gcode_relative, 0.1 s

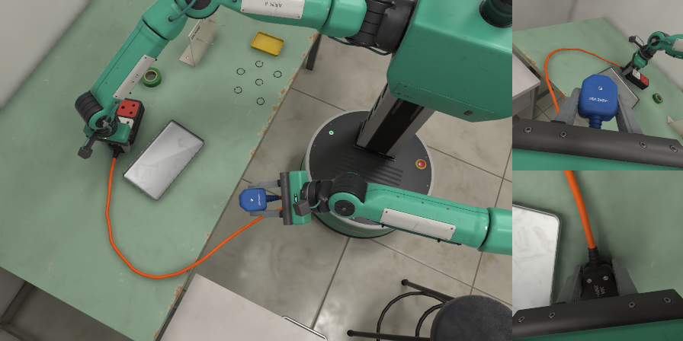R 501 -791 24, 3 -2 -100, 18 -98 2, 43. L 561 -346 231, 23 -85 -47, -85 -41 33, 49. Camera 809 -270 1097, -34 -11 -93, -36 93 2

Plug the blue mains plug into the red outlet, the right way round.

T1 G91 G1 X-0.1 Y0.0 Z9.3 A0.0 B0.0 C0.0 S33.2
T2 G91 G1 X0.0 Y0.0 Z0.0 A0.0 B0.0 C0.0 S40.8
